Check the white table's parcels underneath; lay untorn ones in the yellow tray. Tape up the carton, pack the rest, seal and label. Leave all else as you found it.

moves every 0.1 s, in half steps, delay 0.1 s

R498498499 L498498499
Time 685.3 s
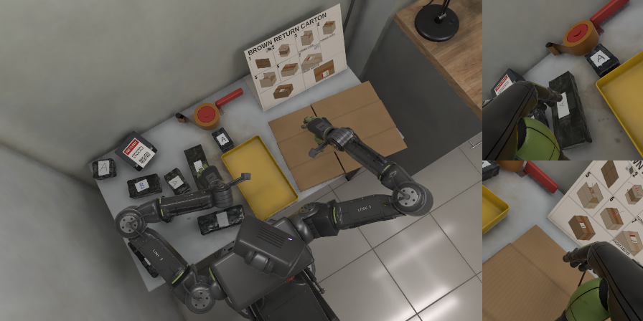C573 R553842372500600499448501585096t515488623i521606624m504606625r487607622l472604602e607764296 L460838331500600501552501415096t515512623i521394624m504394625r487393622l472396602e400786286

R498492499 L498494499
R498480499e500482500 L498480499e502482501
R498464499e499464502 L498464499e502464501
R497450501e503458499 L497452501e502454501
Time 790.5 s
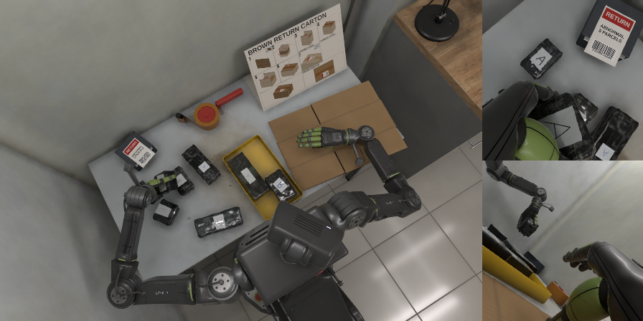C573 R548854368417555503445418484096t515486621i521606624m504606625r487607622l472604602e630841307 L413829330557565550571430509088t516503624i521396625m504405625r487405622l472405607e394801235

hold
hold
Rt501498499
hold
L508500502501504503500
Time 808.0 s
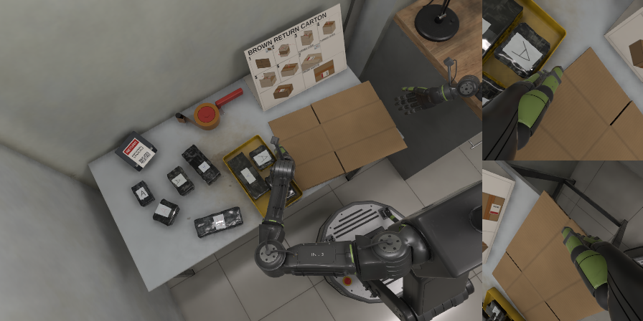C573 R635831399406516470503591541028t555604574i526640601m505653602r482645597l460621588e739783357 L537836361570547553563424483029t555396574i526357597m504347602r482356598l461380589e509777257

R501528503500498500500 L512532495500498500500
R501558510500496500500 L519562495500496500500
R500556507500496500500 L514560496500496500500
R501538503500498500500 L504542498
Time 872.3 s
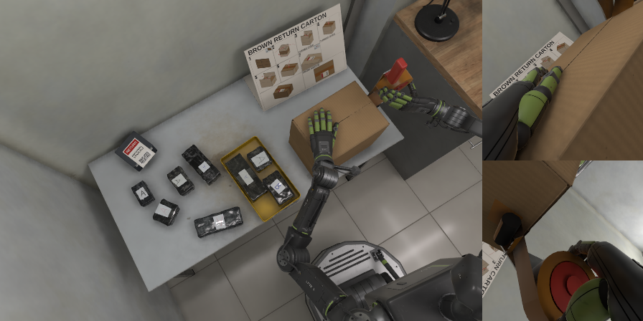C573 R619796401452494588413487452096t516495624i522611620m505612623r487609620l472607600e710772318 L559827366501590544497544410030t554395574i527355593m504345600r483355595l460377585e526823258

R492492493 Li499502503r500503504
R491484492499500502500 Lt503501501i500501502m500506507
R487472490500500500500 Li500501502r500503504l501501501
R484464488502500497500 Lt503502501i500502503r500503504
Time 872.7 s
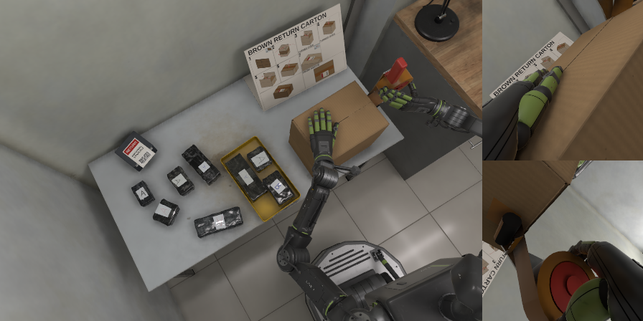C573 R619795401453494588413488453096t516495624i521611619m505612623r487609620l472607600e710772318 L559827366501590544497544410030t555396574i527355595m504346601r482355596l460377585e526823258

R482462487504498493500 Li500502502r500503505
R480460486505498491500 Li500503503m500507507
R479458488505500491500 Lr500504505l500501501
R481458489506498490500 Li499502503r500504505
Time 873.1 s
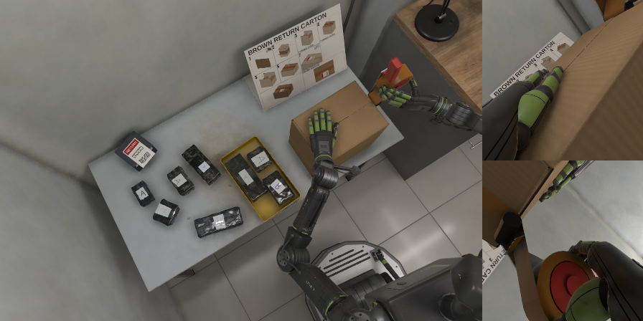C573 R617788400452493588412498452096t517495625i521612619m504612623r487609620l472607600e711768317 L559827366501590544497544410030t555396575i527356596m504346601r483355597l461377585e526823258

R485464491506498485500 Li499502503m500506507
R486462492509500485500t496529501i499491503m500486501r503492502
R484460488510500483500t493528501i500491503 Li499501501
R479468485509498485500t491528501 Lt502501500l499500500
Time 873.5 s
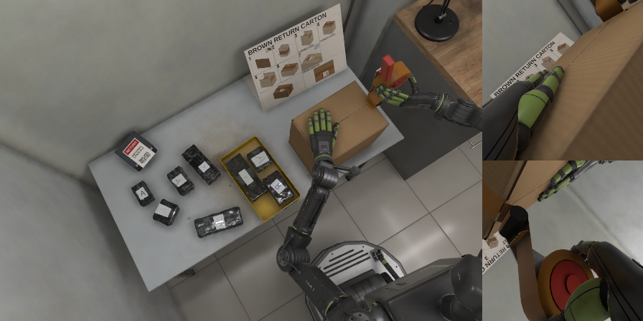C573 R613780398451493587413511452096t523498625i519613618m503613622r486608620l472607600e710761317 L559827366501590545497545411030t556396575i527356596m504346602r483355597l461378586e526823258

R469476482507500488500
R464488479506500490500t491527501i500491503m500485502 Li499502502l500500501
R462494478506500490500 Lt501500500l500499500
R471504483505500491500t492527500i501491503r503490503 Li499503503
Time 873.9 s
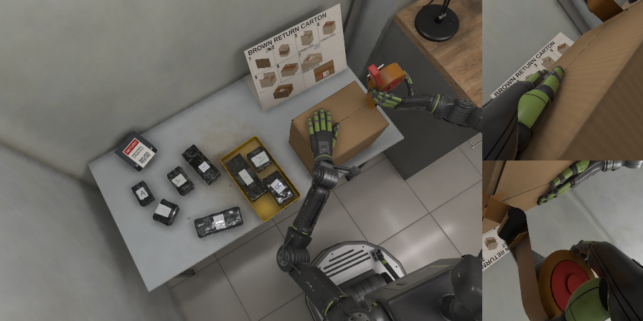C573 R606776394450493586415523452096t518497625i520613618m504613622r487610620l472607600e708755317 L559827366501590545497545411030t556396574i527356596m504346602r483355597l460377585e527823258

R483512490504500493500
R491516492503500495500 Li500503503
R494514494502500497500 Lt501501501
R497508498
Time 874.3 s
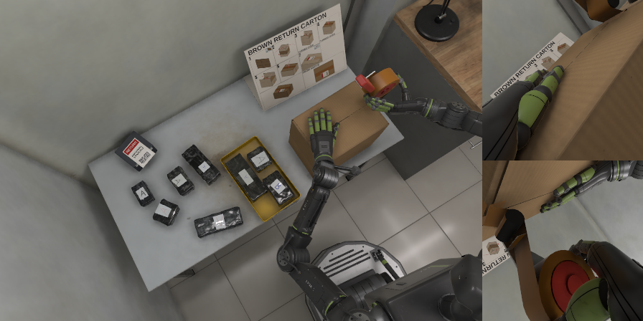C573 R603780392450494586416529453096t516497625i521612618m505613622r488610620l472607600e706756318 L559827366501589545497545411030t556396574i526356596m504346602r482355597l460377585e527823258

Li500503504
Li500504504m501507507
R499496497
Lt500500501
Li500504505
R498498499 Lt500501500
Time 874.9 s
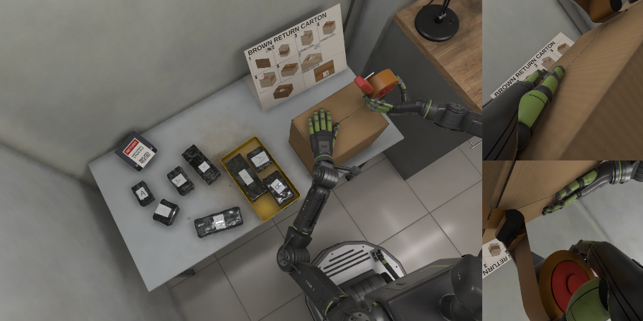C573 R603781392450494586417529453096t516497625i521612618m505613622r488610620l472607600e706757318 L559827366501589545497545411030t557397575i527357596m504347602r482355598l460377585e527823258

Lt501501500
Lt500500501i500504504
hold
hold
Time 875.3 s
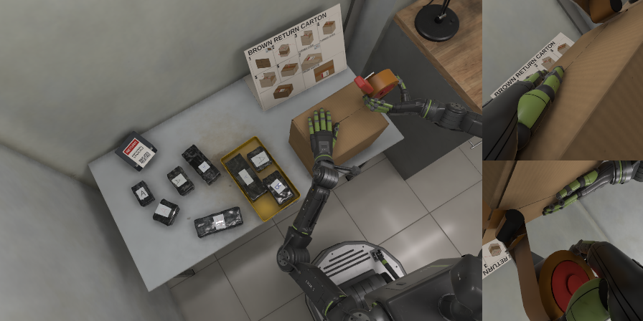C573 R603781392450494586417529453096t516497625i521612618m505613622r488610620l472607600e706757318 L559827366501589545497545411030t556397575i527357597m504347602r482355598l460377585e527823258

R497502498 Lt499500500i500503504
R497508498 Lr500503503
Lt499500500
hold
